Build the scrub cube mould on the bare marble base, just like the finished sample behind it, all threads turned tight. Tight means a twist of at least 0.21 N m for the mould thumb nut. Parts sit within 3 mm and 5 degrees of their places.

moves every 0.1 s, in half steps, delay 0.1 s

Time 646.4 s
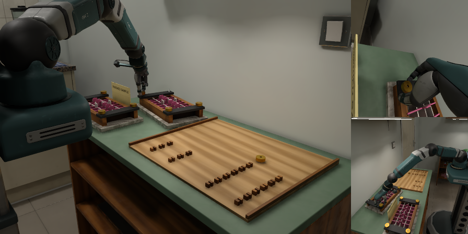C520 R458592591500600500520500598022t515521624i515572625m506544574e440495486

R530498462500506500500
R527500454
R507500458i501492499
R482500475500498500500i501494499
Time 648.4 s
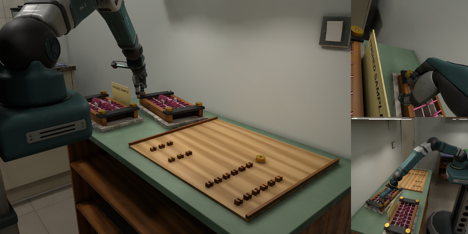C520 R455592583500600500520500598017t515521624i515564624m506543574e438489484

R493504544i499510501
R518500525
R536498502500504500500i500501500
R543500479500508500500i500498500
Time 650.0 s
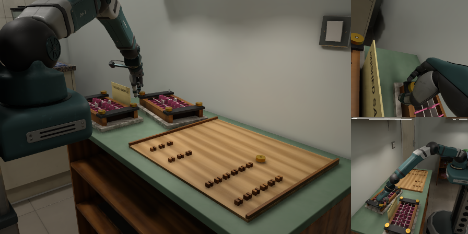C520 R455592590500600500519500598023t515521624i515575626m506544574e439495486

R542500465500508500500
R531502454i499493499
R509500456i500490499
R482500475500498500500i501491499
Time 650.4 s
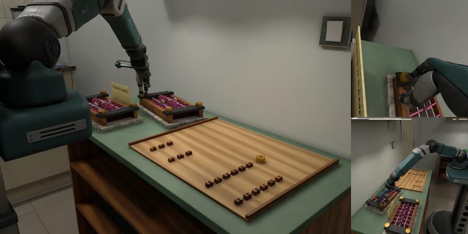C520 R462592584500600500523500597024t515521624i514577626m506544574e442491484

R464500496500494500500i500498500
R459500518498492500500i500501500
R456502535498492500500
R469502546500494500500i500508501
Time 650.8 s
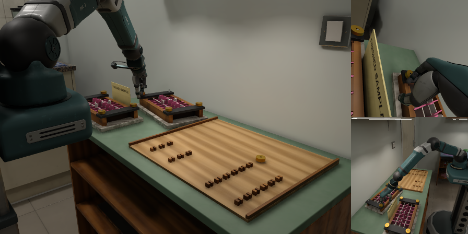C520 R456592583500600500520500598018t515521624i516564624m506544574e438489484

R491504544i499511502
R518502525500502500500i499505501
R534498502500506500500i499500500
R543498481500508500500i500498500
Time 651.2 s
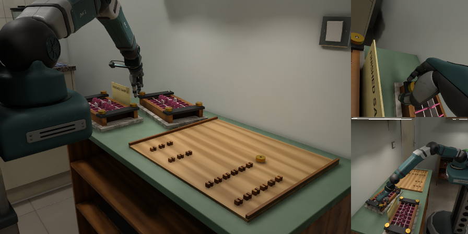C520 R455592590500600500519500598022t515521624i515575626m506544574e439495486

R542500465500508500500
R531500454500506500500i500493499
R509500456i500490499
R482500475500498500500i501491499
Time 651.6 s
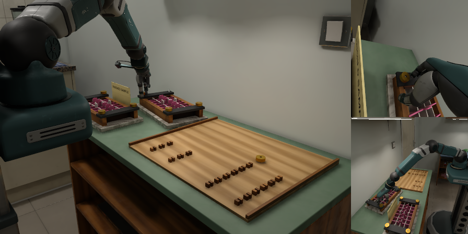C520 R462592584500600500523500597024t515521624i515577626m506544574e442491484

R464502496500494500500i500499500
R457500519500492500500
R456500535500492500500i500505500
R469502546i500509501
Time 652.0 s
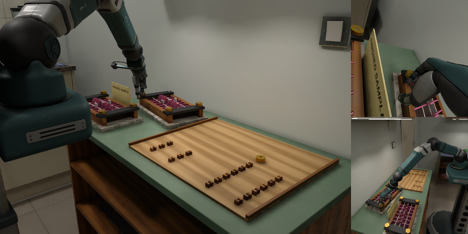C520 R455592583500600500520500598018t515521624i516564624m506544574e438489484

R493504542i499510501
R519502523
R534498502500504500500i499500500
R543500481500508500500i500498500
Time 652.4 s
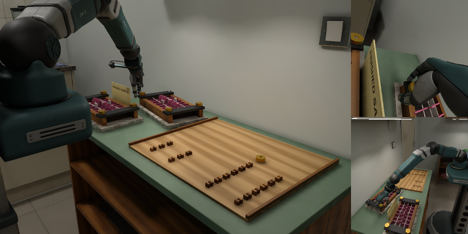C520 R455592590500600500519500598022t515521624i515574625m506544574e439495486

R544502465500508500500
R531502454500506500500i500493500
R509500456i500490499
R482498475500498500500
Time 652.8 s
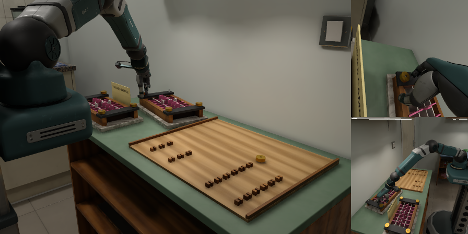C520 R462593584500600500523500597023t515521624i515576626m506544574e442491484

R464500496498494500500i500499500
R457500519498492500500
R456502535500492500500i500504501
R467502546500494500500i500508501
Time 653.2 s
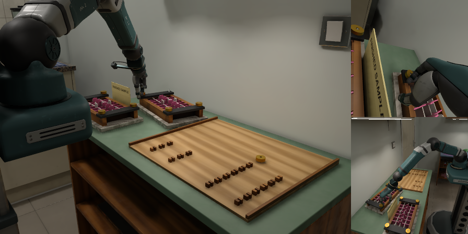C520 R455592583500600500520500598018t515521624i515564624m506543574e438489484

R487504543i499510501
R499502524
Ri500501500
R500498500i500498500
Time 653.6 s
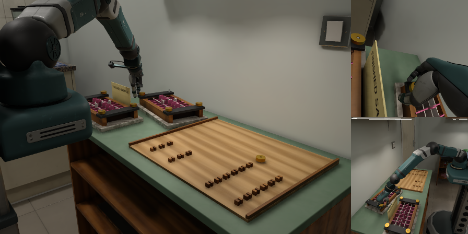C520 R453593590500600500518500598022t515521624i515574625m506544574e438495486

Ri500498500
R506500500
R520498499500502500500
R536498496500506500500
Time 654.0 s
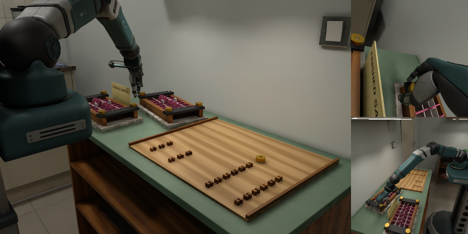C520 R453593590500600500518500598022t515521624i515573625m506544574e438495486

R545500481500508500500
R544500465500508500500
R529500454500506500500i499494499
R509500456i500491499
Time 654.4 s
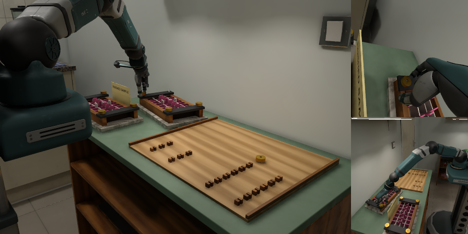C520 R461592586500600500523500597025t515521624i515578626m506544574e442491484

R482498475500498500500
R466500498498494500500i500499500
R457500519498492500500
R456502535500492500500
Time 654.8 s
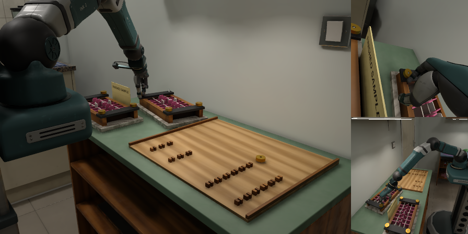C520 R458592581500600500521500598019t515521624i515568624m506543574e440488483

R467502546i500508502
R491504544i500510502
R518502525500502500500
R536498502500504500500i500501500
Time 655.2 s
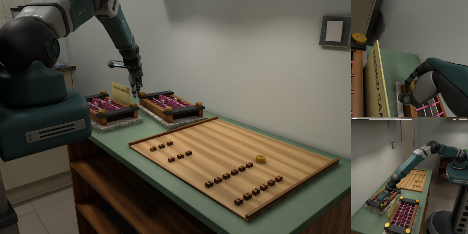C520 R453593589500600500518500598022t515521624i515572626m506544574e438494486

R543498481500508500500i499499500
R542500465500508500500i499497499
R529502454500506500500
R509500456i500491499
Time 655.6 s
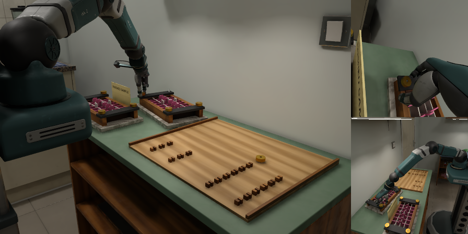C520 R461593586500600500523500597025t515521624i514578626m506544574e442491484

R482498475500498500500i500493499
R466500498500494500500i500498500
R457500519500492500500i500501500
R456502535500492500500
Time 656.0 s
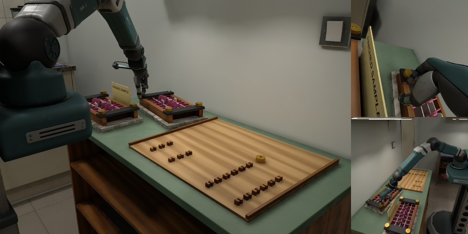C520 R458592582500600500522500598019t515521624i515567624m506543574e440488483

R467502546500494500500i500508502
R493504544i499510502
R518502525500502500500i500506501
R534498502500504500500i500501500
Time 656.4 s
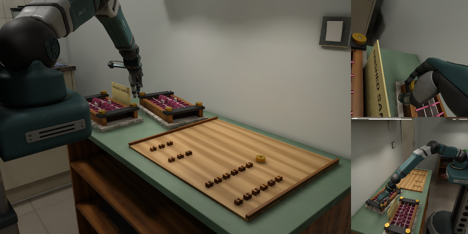C520 R454593590500600500518500598022t515521624i515573626m506544574e438495486

R543500479500508500500i500498500
R544500465500508500500
R531500454500506500500i499493499
R509500454i500489499
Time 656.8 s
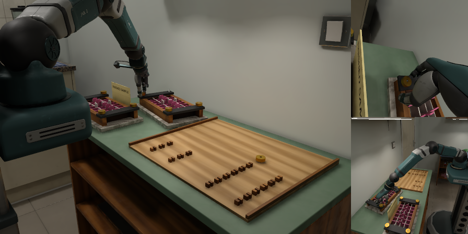C520 R461593586500600500523500597025t515521624i515578626m506544574e442491484

R482500475500498500500i500492499
R464502498498494500500i500499500
R459500520498492500500i500501500
R456500535500492500500
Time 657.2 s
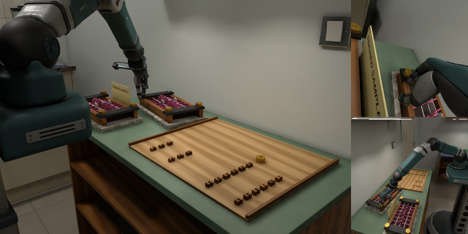C520 R458593581500600500521500598019t515521624i515567625m506544574e440488483

R465502548500494500500i500508501
R489506547i499512502
R518502537500502500500i499506501
R531496524i500501500
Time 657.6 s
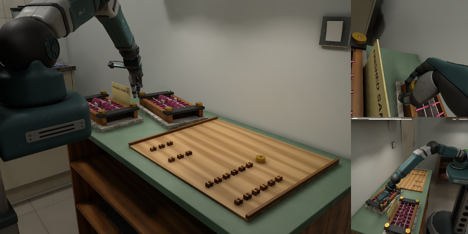C520 R453593590500600500518500598022t515521624i515574626m506544574e438496487

R529498510502504500500i500498500
R522500501500500498500
R510498499499488490500
R500498498497476482500
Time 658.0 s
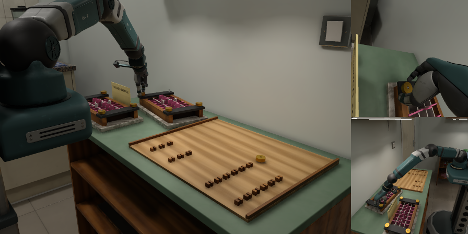C520 R459593592501600500519500598022t515521624i515573626m506544574e440499487

R496500500499470478500
R496500500499468478500
R496500498499468476500
R496502498501470476500
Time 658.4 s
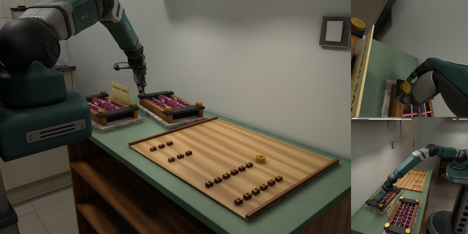C520 R459593592517599500497500600022t515521624i515573626m506544574e439498487

R496502498503472476500
R496502498503472476500
R496502498505472476500
R496502498507474476500
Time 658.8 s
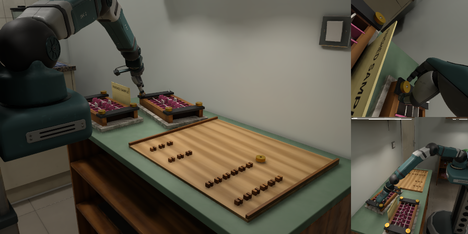C520 R459593592533594508476500597022t515521624i515573626m506544574e438496486

R494504498507476476500
R494504498507480480500
hold
R500500498500496496500
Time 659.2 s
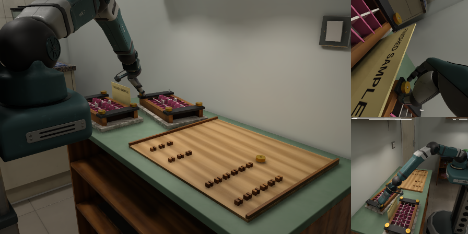C520 R458593592544588519461500592022t515521624i515573626m506544574e437494486

hold
R500500500500500500500
R500500500t500505500i500493500
hold
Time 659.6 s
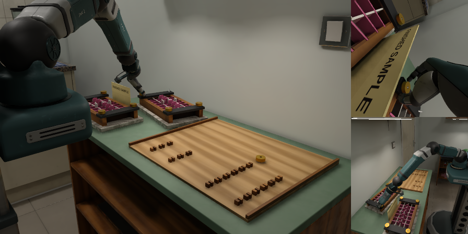C520 R458593592545587519461500592020t515522624i515572626m506544574e437494486

R502498498t500505500i500493499
Rt500504500i500493499
Rt500504500i500498500
Rt500502499i500497499
Rt501512497i502486496m500500498
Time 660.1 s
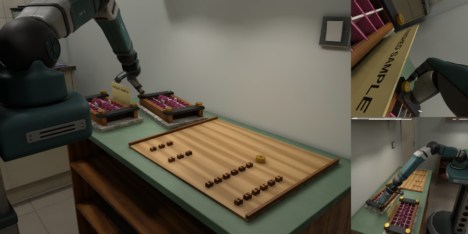C520 R458593592545587519461500592012t515527624i515566626m506544573e437494486

Rt502522492i504476491m500500497
R500500500502500500500t503527490i505471488
R500500498510500499500m500500497
R502498496514500497500t502526491m500500497
Rt502525491i505475490m500500497
R498498500t501526491i505473489m500500497
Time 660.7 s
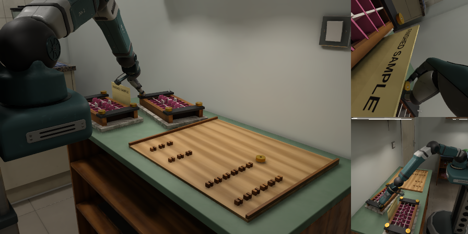C520 R458593592546585525461494592010t516529624i515565625m506544569e437492486

R500498500m500500497
Rm500500497
R500498500500504504500t502526490m500500497
R504496502495516520500
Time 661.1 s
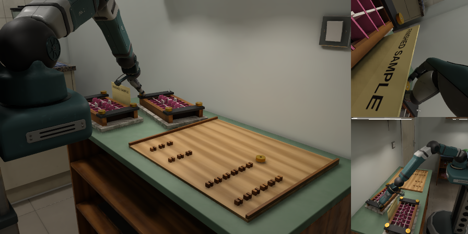C520 R458593592546585525461494592010t515529624i516564625m506544566e437493486

R506494504488530533500m500501498
R508494504488536537500
R508496504492538536500
R508496502496538534500
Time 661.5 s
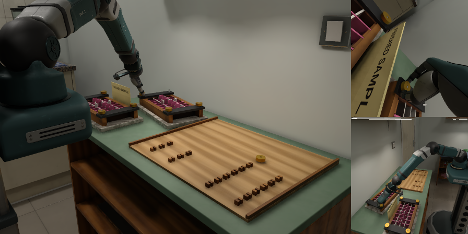C520 R459593592530595511482495598010t513529624i516564625m506545563e438495486

R510496501498538532500
R510496499500538532500t508526490
R510496499500538530500
R512498497502538530500t511526490
